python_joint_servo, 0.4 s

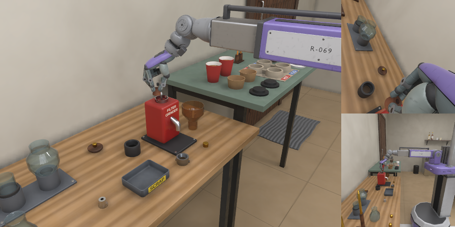R joints 9 91 121 21 -60 -38, 742 -38 251, 0 -1 -100, 92 39 0, 10, tips 15 36 121, 23 58 122, 5 63 123, -8 29 64, -17 31 57. Torso joints 705. Base. Camera 241 734 620, 45 -77 -46, -87 -49 -3
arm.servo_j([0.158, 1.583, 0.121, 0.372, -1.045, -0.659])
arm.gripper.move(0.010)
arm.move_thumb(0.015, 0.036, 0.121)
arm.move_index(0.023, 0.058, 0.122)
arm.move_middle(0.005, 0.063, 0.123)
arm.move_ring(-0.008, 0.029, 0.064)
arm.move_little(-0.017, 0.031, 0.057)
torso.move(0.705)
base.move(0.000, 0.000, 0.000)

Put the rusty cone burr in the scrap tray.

arm.servo_j([0.035, 1.566, 0.098, 0.435, -1.069, -0.769])
arm.gripper.move(0.000)
arm.move_thumb(0.017, 0.052, 0.115)
arm.move_index(0.022, 0.051, 0.120)
arm.move_middle(0.005, 0.052, 0.118)
arm.move_ring(-0.009, 0.029, 0.063)
